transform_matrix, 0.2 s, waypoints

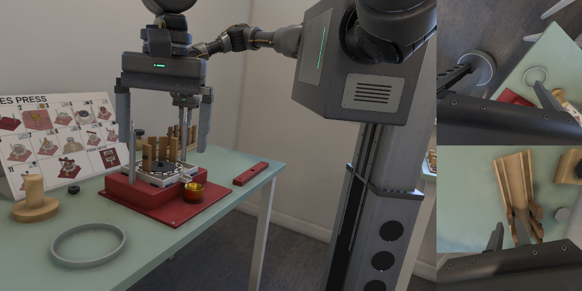R 517 -501 900, 0 0 -100, 95 -31 0, 25. L 429 371 1057, 0 0 -100, 99 -11 0, 110. Base. Camera 339 797 1174, 1 -96 -27, -100 -4 9
right matrix: 0.312 0.950 -0.003 0.517 0.950 -0.312 -0.003 -0.501 -0.004 -0.002 -1.000 0.900; gripper: 0.025
left matrix: 0.112 0.994 0.000 0.429 0.994 -0.112 0.001 0.371 0.001 0.000 -1.000 1.057; gripper: 0.110
base: 0.000 0.000 0.000

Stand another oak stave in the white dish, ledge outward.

right matrix: 0.312 0.950 -0.002 0.519 0.950 -0.312 -0.003 -0.501 -0.004 -0.001 -1.000 0.875
left matrix: 0.112 0.994 -0.001 0.430 0.994 -0.112 0.001 0.371 0.001 -0.001 -1.000 1.057
